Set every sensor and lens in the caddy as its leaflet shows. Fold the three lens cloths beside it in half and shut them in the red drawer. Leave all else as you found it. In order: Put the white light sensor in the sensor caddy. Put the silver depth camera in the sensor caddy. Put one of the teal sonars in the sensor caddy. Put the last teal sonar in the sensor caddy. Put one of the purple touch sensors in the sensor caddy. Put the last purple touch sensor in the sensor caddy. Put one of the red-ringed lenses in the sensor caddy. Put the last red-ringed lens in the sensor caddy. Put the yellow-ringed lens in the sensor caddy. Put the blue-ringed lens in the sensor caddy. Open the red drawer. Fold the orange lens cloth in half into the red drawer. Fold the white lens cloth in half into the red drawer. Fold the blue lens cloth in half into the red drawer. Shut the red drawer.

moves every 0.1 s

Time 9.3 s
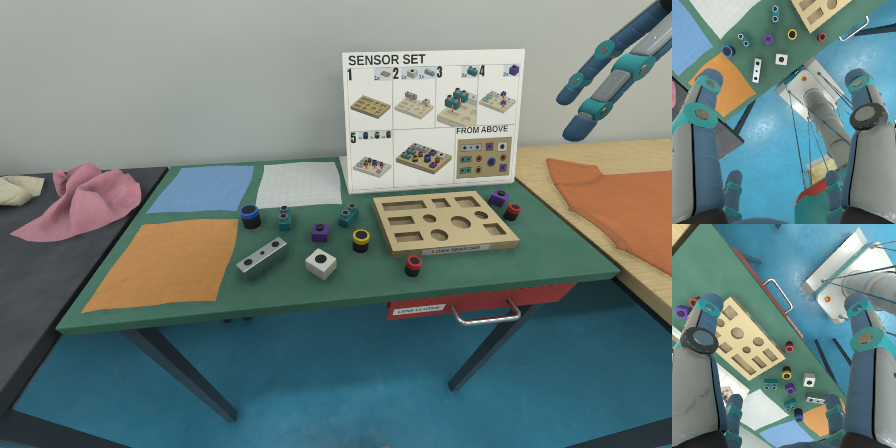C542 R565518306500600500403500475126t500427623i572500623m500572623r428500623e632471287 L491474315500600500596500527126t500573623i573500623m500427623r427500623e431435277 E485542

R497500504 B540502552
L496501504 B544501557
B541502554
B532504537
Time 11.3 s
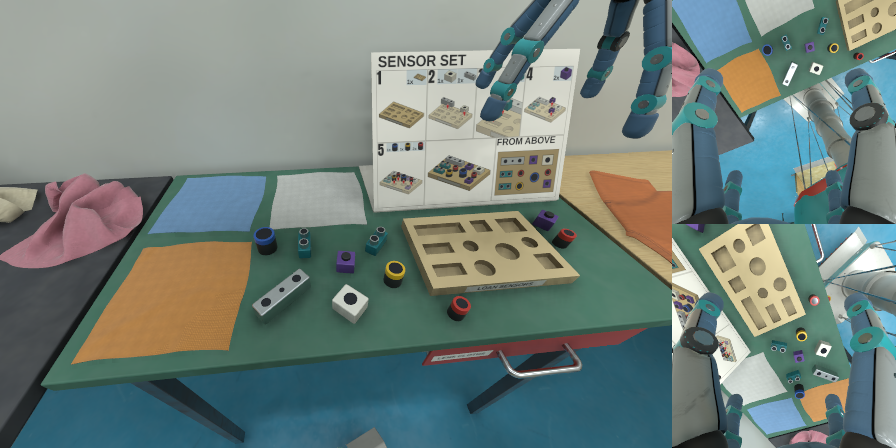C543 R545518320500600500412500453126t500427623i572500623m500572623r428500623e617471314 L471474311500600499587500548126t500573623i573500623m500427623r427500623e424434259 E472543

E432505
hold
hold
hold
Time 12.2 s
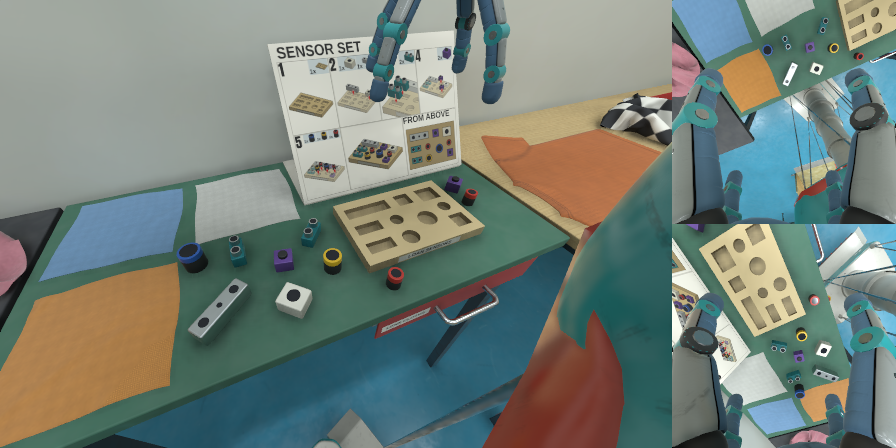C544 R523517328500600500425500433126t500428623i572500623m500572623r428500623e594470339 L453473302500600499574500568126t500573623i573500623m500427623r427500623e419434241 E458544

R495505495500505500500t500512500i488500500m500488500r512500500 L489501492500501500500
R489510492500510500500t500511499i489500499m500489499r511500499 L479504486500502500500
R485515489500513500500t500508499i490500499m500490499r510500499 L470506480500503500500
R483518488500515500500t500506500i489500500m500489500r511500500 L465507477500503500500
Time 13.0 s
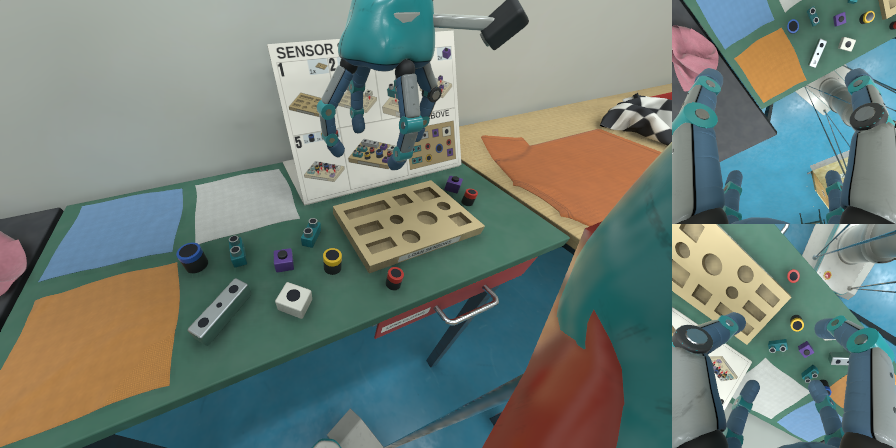C544 R510532320500600500406500466082t500448623i544500623m500544623r456500623e578487343 L428480287500600500579500561126t500573623i573500623m500427623r427500623e396439223 E458544

R482519487500517500500t500509500i495500500m500495500r505500500 L465514477500503500500
R483520487500517500500t500509500i495500500m500495500r505500500 L467517478500503500500
R482521486500516501500t500511500i496500500m500496500r504500500 L469521478500503501500
R482522486500516501500t500503500i493500499m500493499r507500499 L471525479500503501500
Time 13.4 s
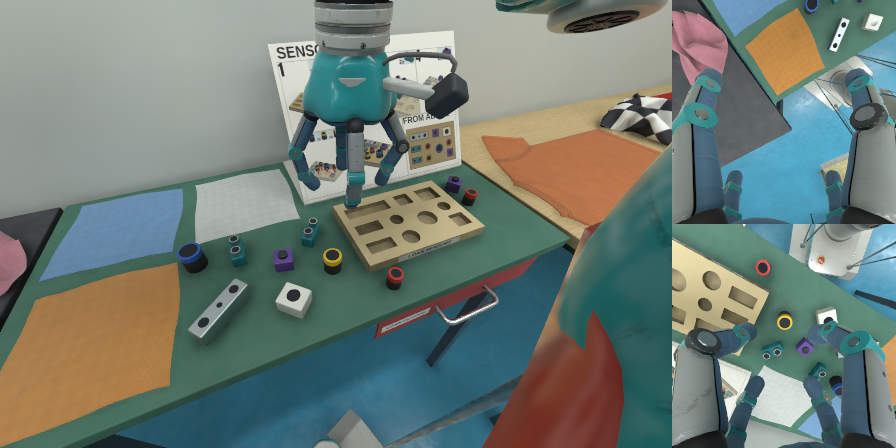C544 R501542313500600500400500493061t500462623i536500623m500536623r464500623e569497341 L412489276500600500582500557126t500573623i573500623m500427623r427500623e386444211 E458544

R481523486500516500500t500510498i481500495m500481495r519500495 L474528481500503500500
R481525485500516500500t500502500i498500500m500498500r502500500 L476530483500503500500
R480527484500516500500t500510498i492500498m500492498r508500498 L478532484500502500500
R480529483500515500500t500499501i509500502m500509502r491500502 L479534484500502500500
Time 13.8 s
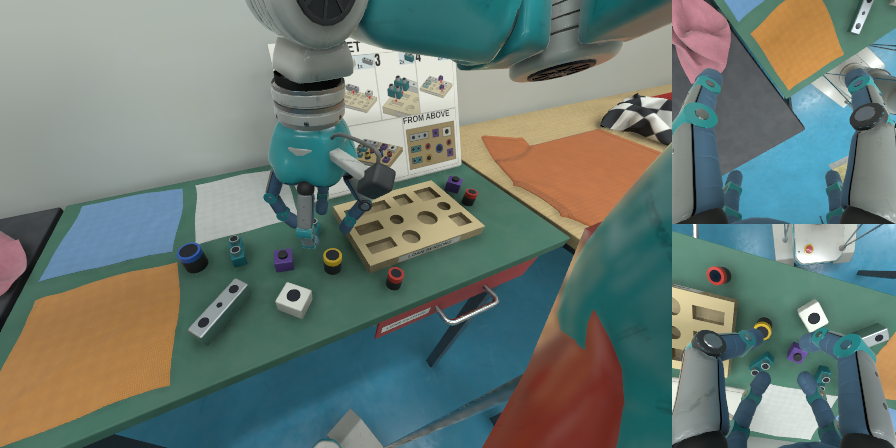C544 R492554307501600500402501518044t500469622i526500621m500526621r474500621e560508336 L402503268500600500584500554126t500573623i573500623m500427623r427500623e381452201 E458544

R481531483500513501500 L479535484500502500500
R483531484500511501500 L480533484500502500500
R485529485500509500500 L482530486500502500500
R489521489500506500500 L486522489500502500500
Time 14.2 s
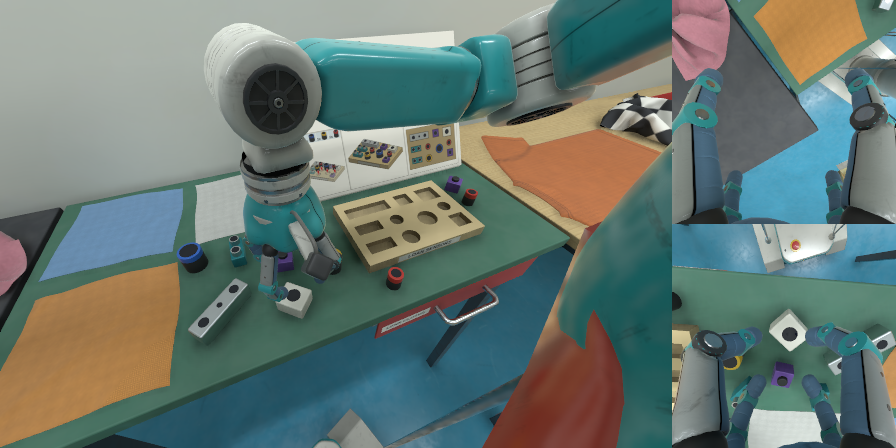C544 R486567301501600500405501532055t500465623i534500623m500534623r466500623e552518329 L394516263500600500586500552126t500573623i573500623m500427623r427500623e378459193 E458544

R493513493500504501500 L491514493
R497506497 L496506497
R500501498
L501498499
hold
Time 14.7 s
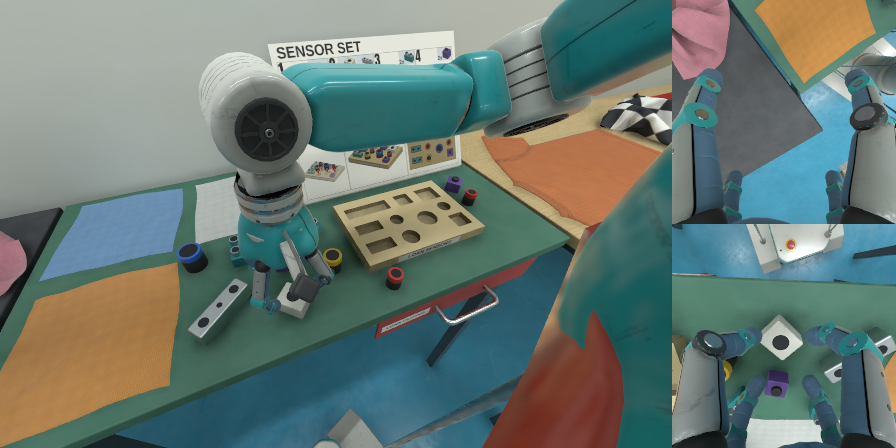C544 R484571299500600500406500535056t500465623i534500623m500534623r466500623e551520327 L391521261500600500586500551126t500573623i573500623m500427623r427500623e377461190 E458544

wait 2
R501498500 L501498500
L501497499
hold
R501498499 L501498499
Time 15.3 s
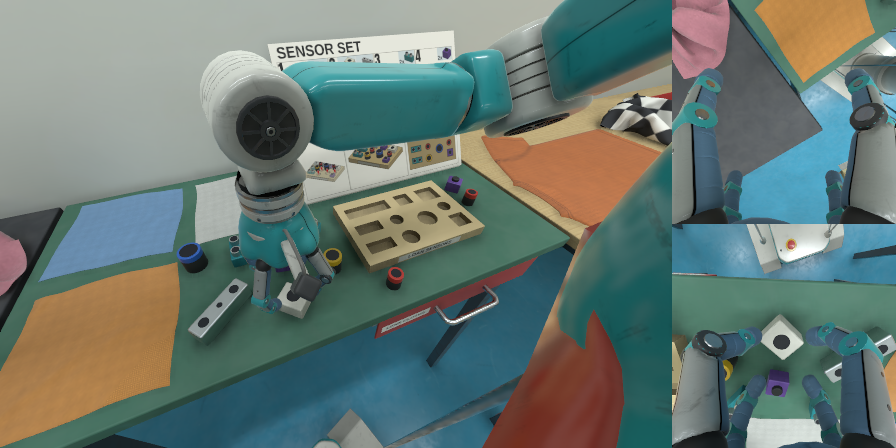C544 R484570299500600500406500535056t500465623i534500623m500534623r466500623e551520327 L391520261500600500586500551126t500573623i573500623m500427623r427500623e377461190 E458544

hold
hold
R500501501
R500504502501501499500
R500508502
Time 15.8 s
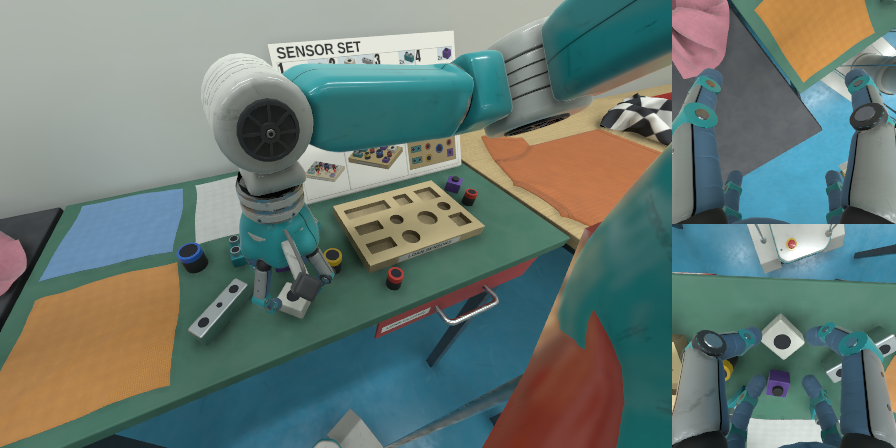C544 R484571300500600500407500536056t500465623i534500623m500534623r466500623e551520327 L391520261500600500586500551126t500573623i573500623m500427623r427500623e377461190 E458544

R500512503501501499500
R500515502
R500515501
R500515500
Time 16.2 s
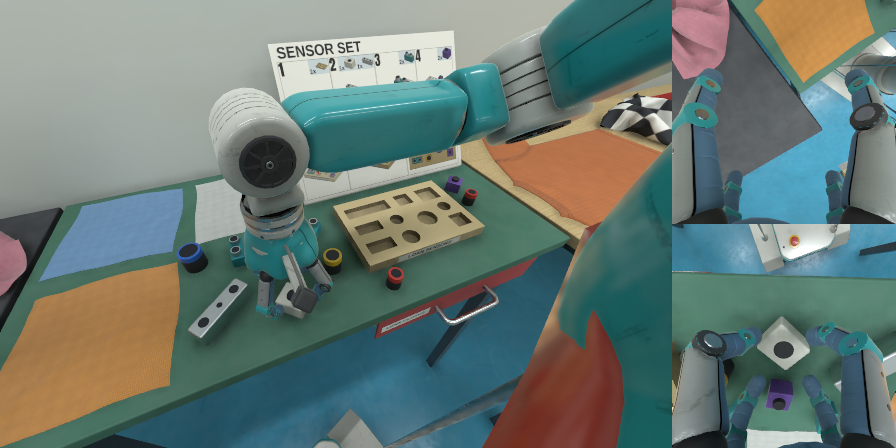C544 R484577301502600501407501536056t500465623i534500623m500534623r466500623e551522325 L391520261500600500586500551126t500573623i573500623m500427623r427500623e377461190 E458544

R501514500
R501510499
R500506499
hold
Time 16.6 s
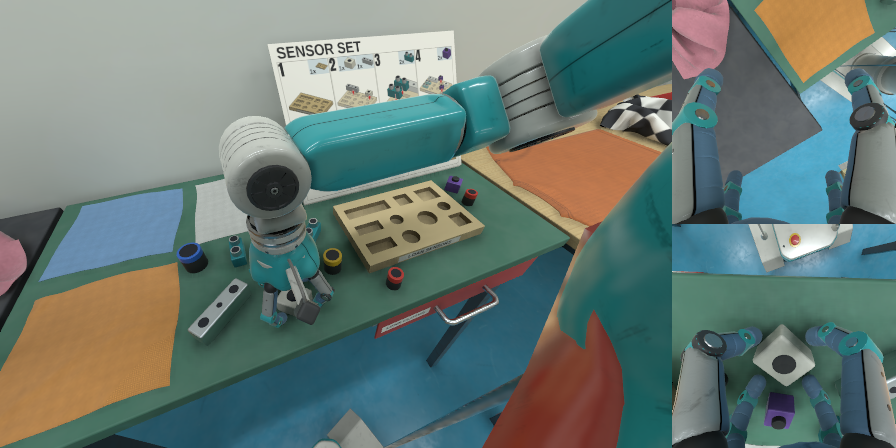C544 R484583301501600501407501536056t500465623i534500623m500534623r466500623e551523324 L391520261500600500586500551126t500573623i573500623m500427623r427500623e377461190 E458544

hold
hold
Rt500505500i495500500m500495500r505500500
hold
Rt500505500
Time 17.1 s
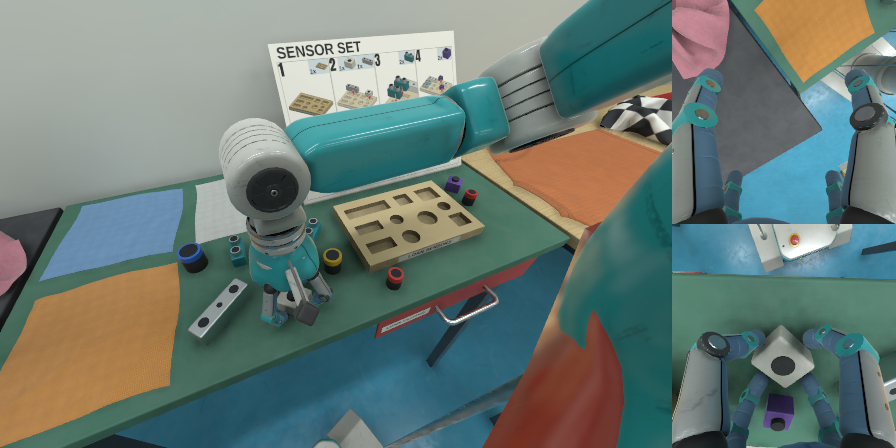C544 R484583301501600501407501536048t500469623i531500623m500531623r469500623e552523324 L391520261500600500586500551126t500573623i573500623m500427623r427500623e377461190 E458544

Rt500505500i495500500m500495500r505500500
Rt500505500i495500500m500495500r505500500
Rt500505500m500495500
Rt500505500i495500500m500495500r505500500
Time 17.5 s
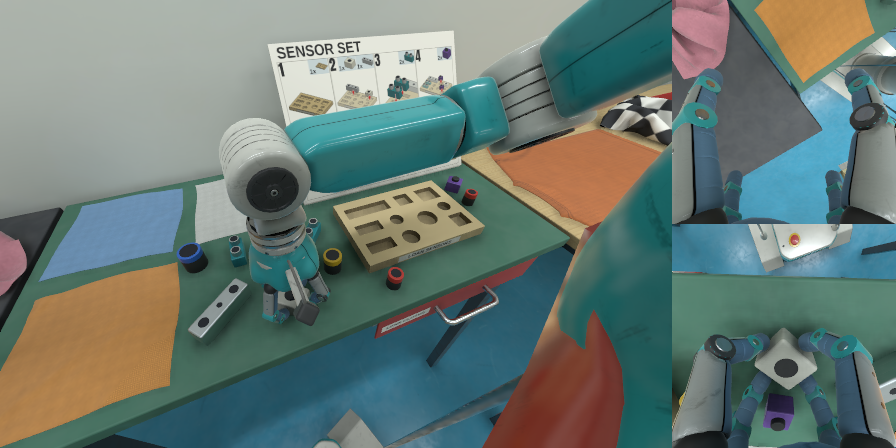C544 R484583301501600501407501536040t500474624i526500623m500527623r474500623e552523324 L391520261500600500586500551126t500573623i573500623m500427623r427500623e377461190 E458544

Rt500500499i495500500m500501500r505500500
R501499500t500499499i501500500r505500500
Rm500500499r505500500
Ri501500500r505500500
Rt500503499i493500498m500494498r504500498
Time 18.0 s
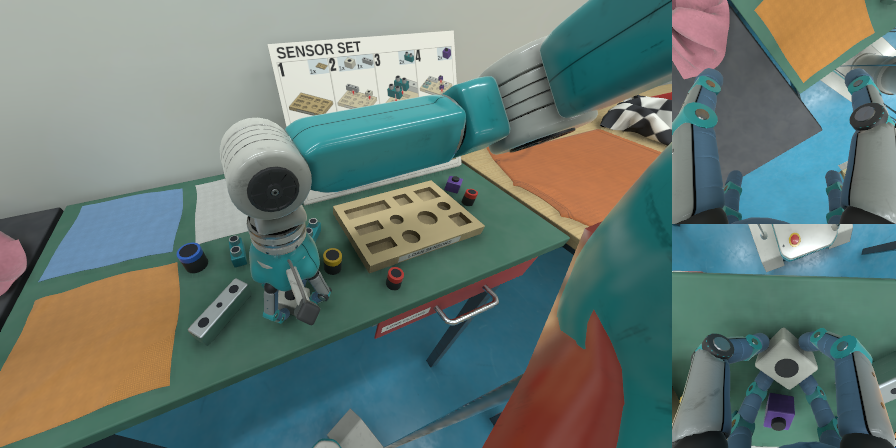C544 R484583301501600501407501536039t500474623i526500623m500527623r480500623e552523324 L391520261500600500586500551126t500573623i573500623m500427623r427500623e377461190 E458544

Rt500507498i488500496m500489497r509500496
Rt500508498i486500495m500487496r511500495
hold
Rm500489496
hold
Rt500507497
hold
R500495499
R500489499
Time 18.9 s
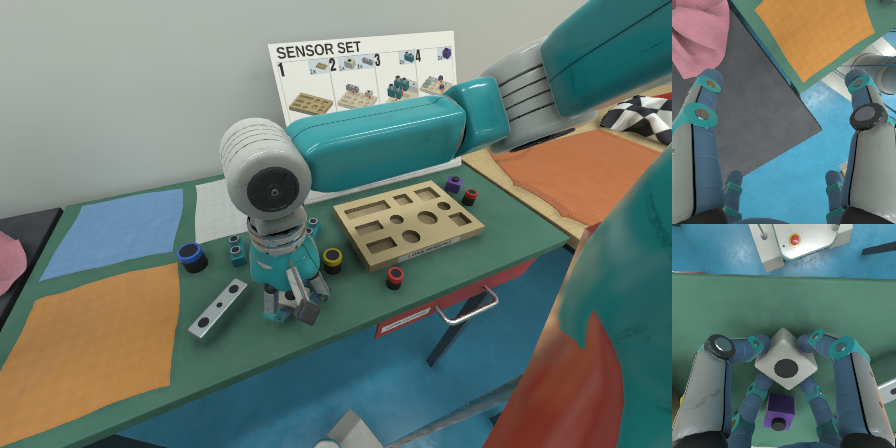C544 R484583301501600501407501536038t500475622i525500623m500526623r480500623e552523324 L391520261500600500586500551126t500573623i573500623m500427623r427500623e377461190 E458544

R501479500
R501468500
R506462505500498500500
R514464513501495500500
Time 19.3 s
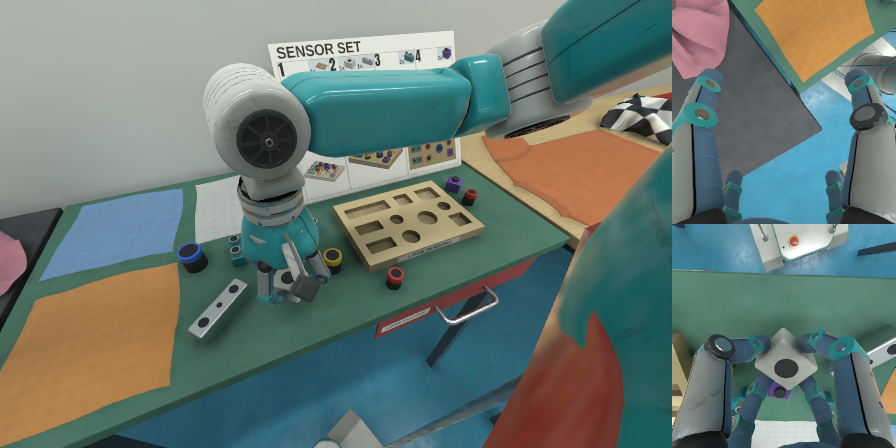C544 R485571302501600501406501535038t500475622i525500623m500526623r480500623e552519328 L391520261500600500586500551126t500573623i573500623m500427623r427500623e377461190 E458544

R523475520500493500500
R529488526500491500500
R532496529500490500500
R533499530500489499500
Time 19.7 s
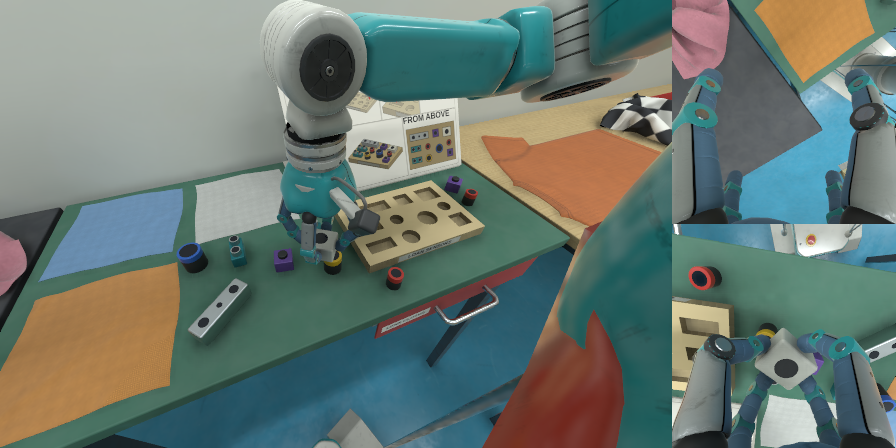C544 R496564312501600501403500523038t500475622i525500623m500526623r480500623e565511334 L391520261500600500586500551126t500573623i573500623m500427623r427500623e377461190 E458544

R533499530500489500500
R533499530500489500500
R533499530500489500500
R532499530500489500500
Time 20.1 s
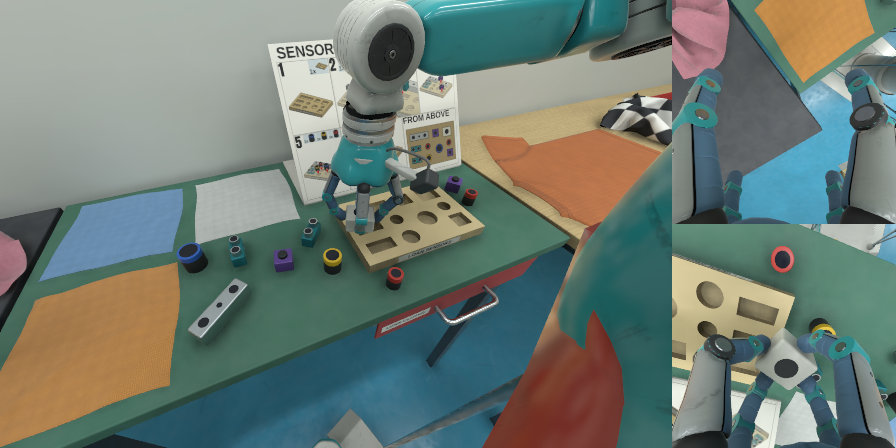C544 R510564326501600501400501506038t500475622i525500623m500526623r480500623e581501337 L391520261500600500586500551126t500573623i573500623m500427623r427500623e377461190 E458544

R532499530500489500500m499489496
R533499530500489500500m499489496
R533498531501489500500m499489496
R533499530501489500500m498489496
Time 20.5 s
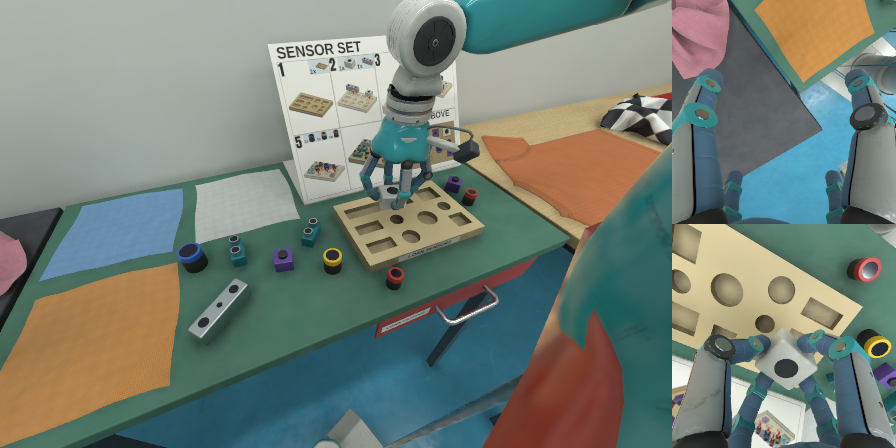C544 R525564339500600501401500490038t500475622i525500623m500526623r480500623e594490336 L391520261500600500586500551126t500573623i573500623m500427623r427500623e377461190 E458544

R532499530500489500500m498489496
R533499531500489500500m498489496
R533499530500489500500m498489496r510500496
R532501529500489500500m498489496
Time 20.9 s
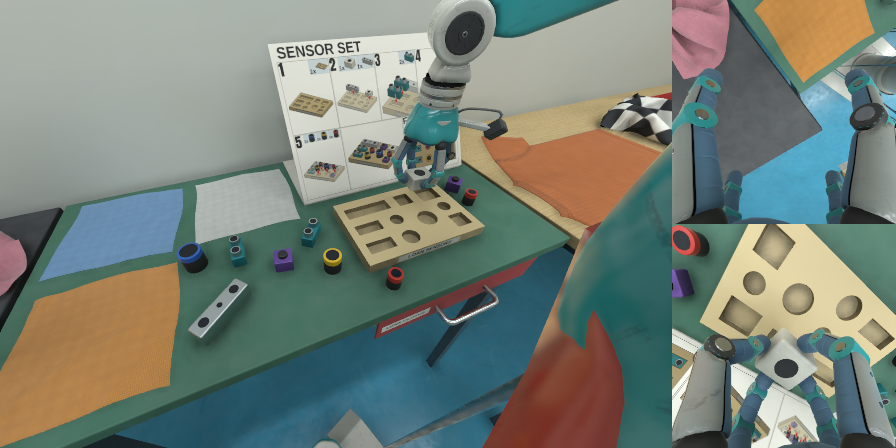C544 R537564351500600501403500476038t500475622i525500623m500526623r480500623e602480333 L391520261500600500586500551126t500573623i573500623m500427623r427500623e377461190 E458544

R528509525500491500500m498489496
R520521518500494500500m498489496
R511526510500496500500m498489496
R504521504m498489496
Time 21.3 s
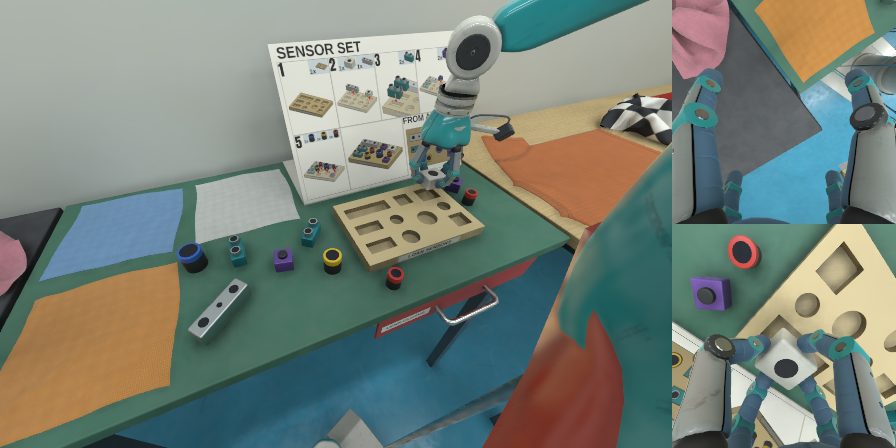C544 R547572361500600501407500464038t500475622i525500623m500526623r480500623e603481332 L391520261500600500586500551126t500573623i573500623m500427623r427500623e377461190 E458544

R501512500m498489496
Rm498489496
Rm498489496
Rm498489496
Rm498489496
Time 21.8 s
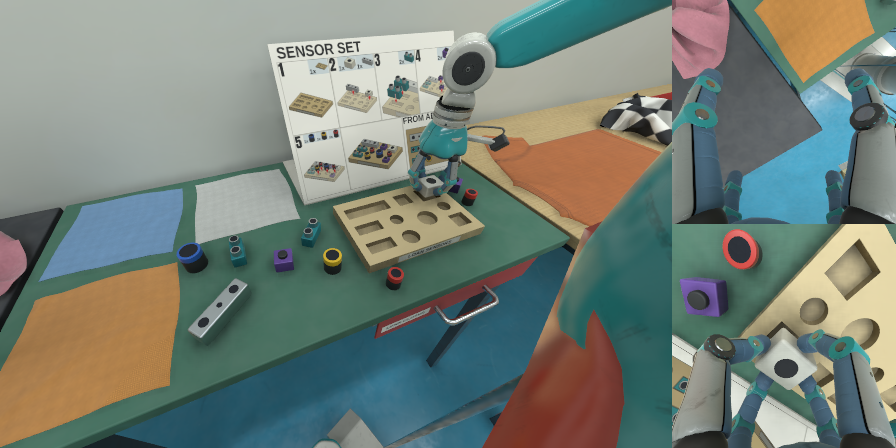C544 R548575361500600501407500464038t500475622i525500623m500526623r480500623e603484332 L391520261500600500586500551126t500573623i573500623m500427623r427500623e377461190 E458544

R500500500m498489496
R500501500m498489496
R501503500m498488496
R501503501501501500500m498488496
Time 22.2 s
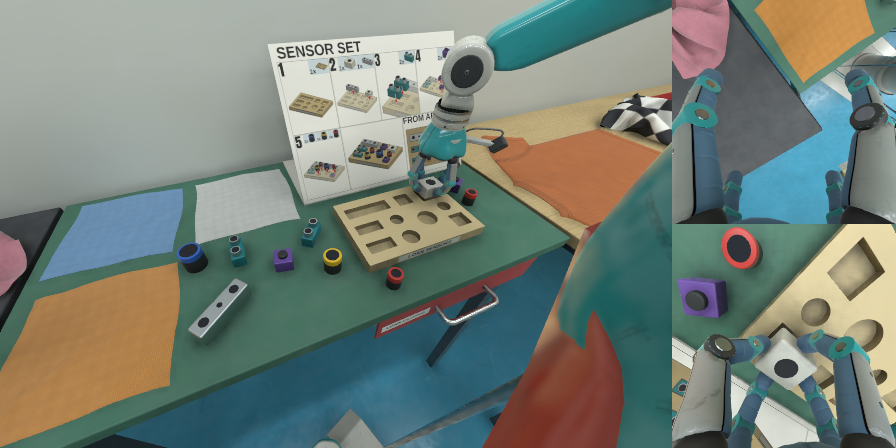C544 R548576362500600501407500464037t500475622i525500623m500526623r480500623e603484332 L391520261500600500586500551126t500573623i573500623m500427623r427500623e377461190 E458544

R501502500m498489496
Rm498489496
Ri488500496m498488496
R500499500m497488496
Rm497488496
Rm497488496
R500500499m497488496
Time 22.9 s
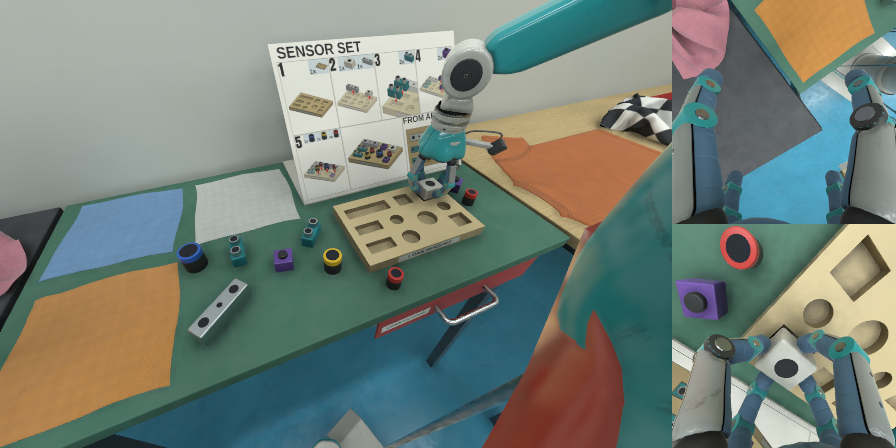C544 R548577362500600502406500465037t500475622i525500623m500526623r480500623e602485332 L391520261500600500586500551126t500573623i573500623m500427623r427500623e377461190 E458544

R500501499m497488496
R501502499m497488496
R501503500m497488496
R500504500m497488496
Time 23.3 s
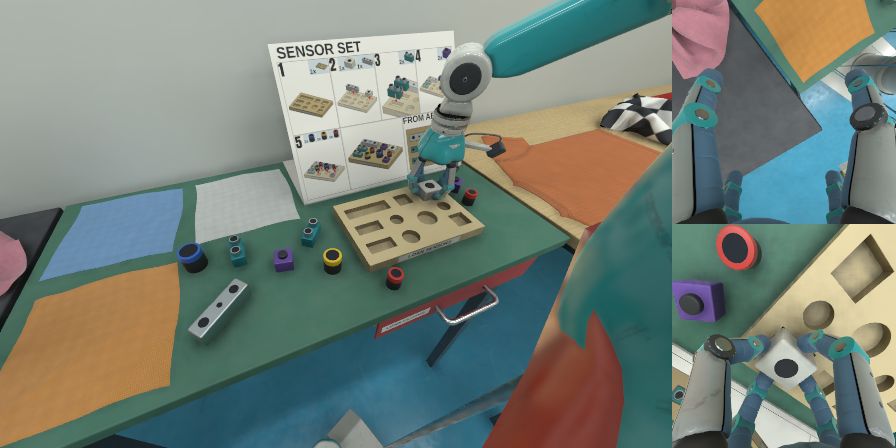C544 R548579362500600502406500465037t500475622i525500623m500526623r480500623e602486332 L391520261500600500586500551126t500573623i573500623m500427623r427500623e377461190 E458544

R500503500m497488496
R500502499t500508497m497488495r511500495
Rt500509497i486500495m497486495r513500495
R500502500500500500500t500510496i484500494m497484494r514500494
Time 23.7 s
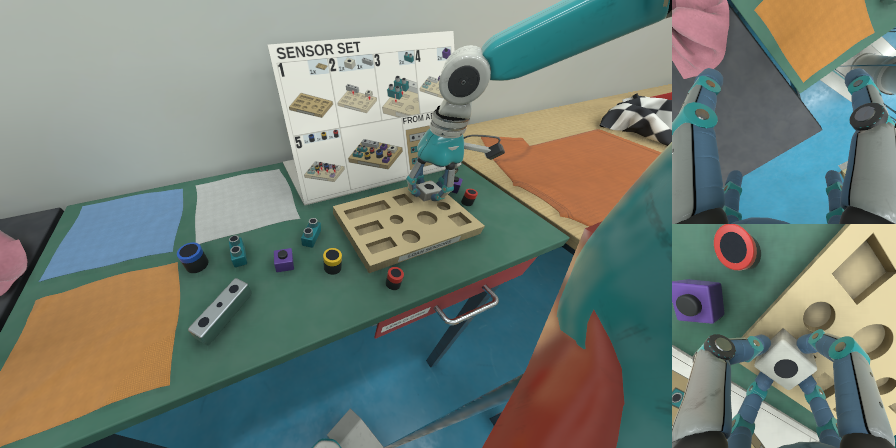C544 R548579362500600501407501465037t500475622i524500623m500526623r480500623e602487332 L391520261500600500586500551126t500573623i573500623m500427623r427500623e377461190 E458544

R500502500t500511496m497484493r515500493
Rm497484493
Rm497484493
Rt500505498i492500497m498492497r508500497
R500501500t500500499i499500500m500500501r500500501
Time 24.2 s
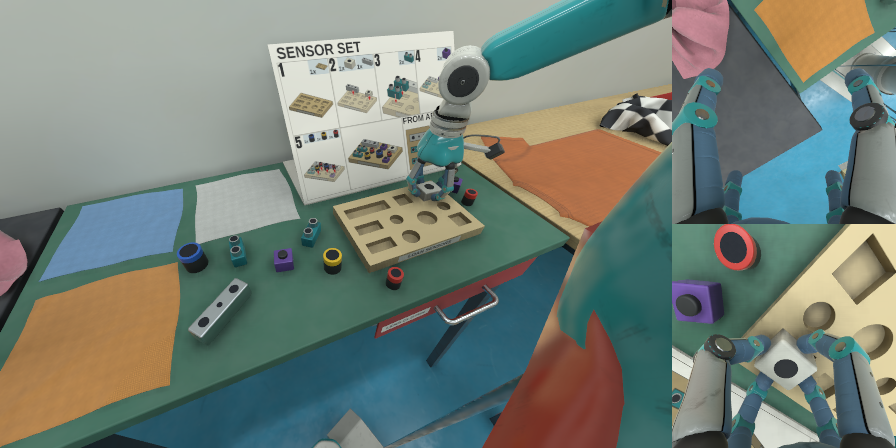C544 R548579362500600501407501464037t500475622i524500622m500526622r480500623e602487332 L391520261500600500586500551126t500573623i573500623m500427623r427500623e377461191 E458544

R500500500t500498500i501500500m500501500r498500500
Rt500497500i502500500m500503500r497500500
R501498499t500497500i504500500m500504500r496500500
R501496499t500493500i509500500m500508500r487500500
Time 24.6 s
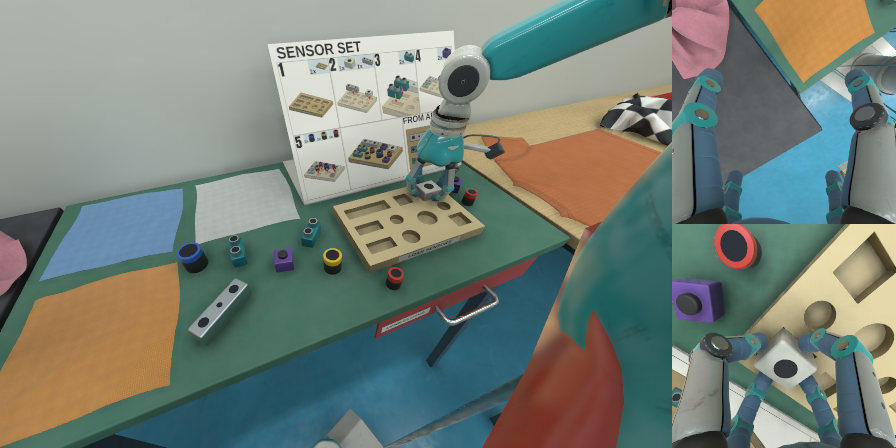C544 R548579362500600501407501464042t500472622i526500622m500528623r478500623e602487332 L391520261500600500586500551126t500573623i573500623m500427623r427500623e377461190 E458544

R500491500t500485501i517500501m500516501r479500500
R500486500t500478501i522500501m500522501r474500500
R500484499t500475500i526500500m500526500r473500500
R501483499m500518499
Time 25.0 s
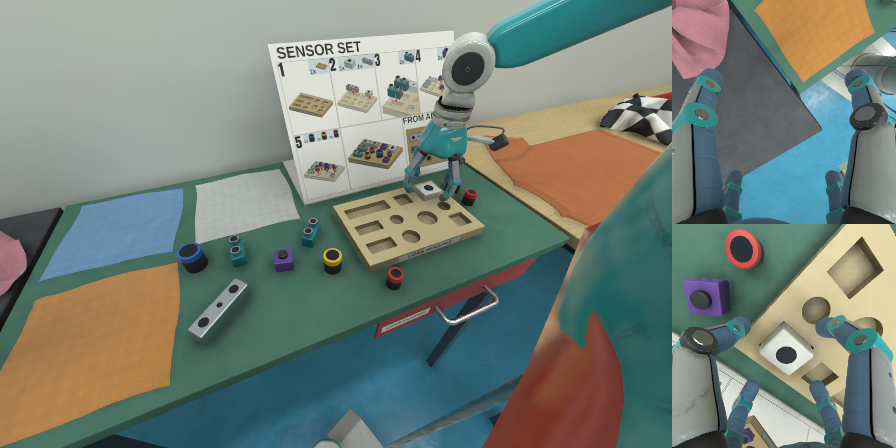C544 R548575362500600502406501465088t500449624i549500624m500550624r451500624e603483332 L391520261500600500586500551126t500573623i573500623m500427623r427500623e377461190 E458544

R501485500
R500490500
R500494499m500501500
hold
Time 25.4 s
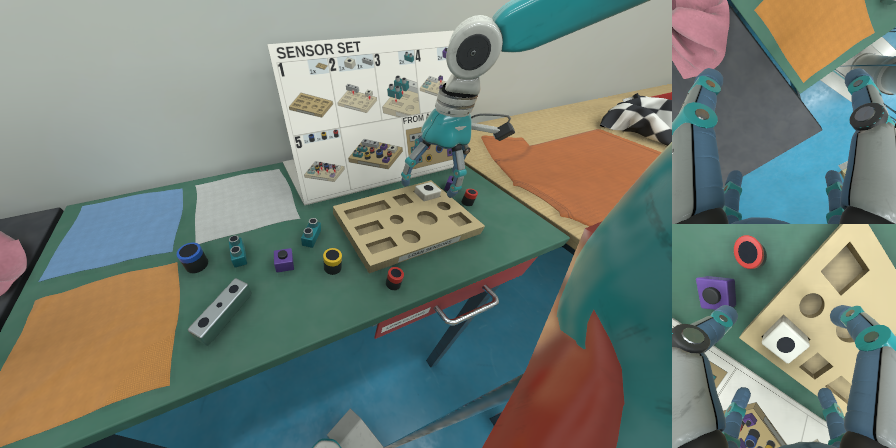C544 R548570362500600502407500465106t500440623i560500623m500560623r441500623e604480332 L391520261500600500586500551126t500573623i573500623m500427623r427500623e377461190 E458544

hold
hold
R500492500
R499486498500499500500
